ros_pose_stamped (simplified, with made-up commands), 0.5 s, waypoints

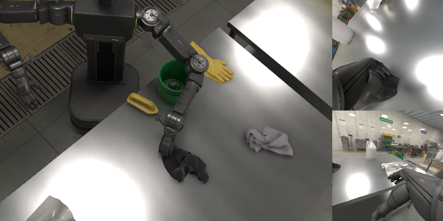R 481 -251 225, 11 57 -81, 99 0 14, 81, tips 13 -10 103, 18 89 104, 3 90 105, -11 90 102, -24 88 86. L 599 303 21, -22 14 -97, -91 32 26, 34, tips 13 -16 104, 18 -62 105, 4 -62 105, -10 -63 103, -23 -65 92. Camera 1313 61 1811, -45 13 -89, 1 99 13
right_pose: {position: {x: 0.4812, y: -0.2515, z: 0.2249}, orientation: {x: -0.658, y: -0.688, z: -0.258, w: 0.164}}
right_gripper: {position: 0.0806}
right_thumb: {thumb_x: 0.0126, thumb_y: -0.0104, thumb_z: 0.1033}
right_index: {index_x: 0.0177, index_y: 0.0890, index_z: 0.1043}
right_middle: {middle_x: 0.0033, middle_y: 0.0897, middle_z: 0.1053}
right_ring: {ring_x: -0.0105, ring_y: 0.0900, ring_z: 0.1021}
right_little: {little_x: -0.0237, little_y: 0.0879, little_z: 0.0857}
left_pose: {position: {x: 0.5989, y: 0.3034, z: 0.0208}, orientation: {x: 0.570, y: -0.811, z: -0.122, w: 0.051}}
left_gripper: {position: 0.0337}
left_thumb: {thumb_x: 0.0125, thumb_y: -0.0162, thumb_z: 0.1045}
left_index: {index_x: 0.0179, index_y: -0.0625, index_z: 0.1054}
left_middle: {middle_x: 0.0035, middle_y: -0.0625, middle_z: 0.1051}
left_ring: {ring_x: -0.0103, ring_y: -0.0629, ring_z: 0.1025}
left_little: {little_x: -0.0235, little_y: -0.0648, little_z: 0.0919}

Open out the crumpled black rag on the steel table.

right_pose: {position: {x: 0.4811, y: -0.2515, z: 0.2250}, orientation: {x: -0.658, y: -0.688, z: -0.258, w: 0.164}}
right_thumb: {thumb_x: 0.0125, thumb_y: -0.0103, thumb_z: 0.1033}
right_index: {index_x: 0.0178, index_y: 0.0890, index_z: 0.1043}
right_middle: {middle_x: 0.0033, middle_y: 0.0896, middle_z: 0.1053}
right_ring: {ring_x: -0.0106, ring_y: 0.0899, ring_z: 0.1022}
right_little: {little_x: -0.0237, little_y: 0.0878, little_z: 0.0858}
left_pose: {position: {x: 0.5961, y: 0.3043, z: 0.0207}, orientation: {x: 0.571, y: -0.813, z: -0.103, w: 0.042}}
left_gripper: {position: 0.0244}
left_thumb: {thumb_x: 0.0135, thumb_y: -0.0262, thumb_z: 0.1025}
left_index: {index_x: 0.0179, index_y: -0.0575, index_z: 0.1044}
left_middle: {middle_x: 0.0035, middle_y: -0.0605, middle_z: 0.1041}
left_ring: {ring_x: -0.0103, ring_y: -0.0569, ring_z: 0.1025}
left_little: {little_x: -0.0235, little_y: -0.0588, little_z: 0.0919}
